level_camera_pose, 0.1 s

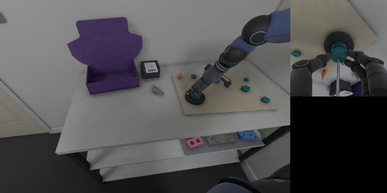R 291 509 538, -21 95 24, -76 0 -65, 38, tips 0 -32 176, 15 31 178, -15 27 178. Base. Camera 594, 0 73 69, 100 0 0
R573627384479595524424500435038t500500500i500500500m500500500 B500500500

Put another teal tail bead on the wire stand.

R573629384479595524424500435024t500507498i500494499m500495499
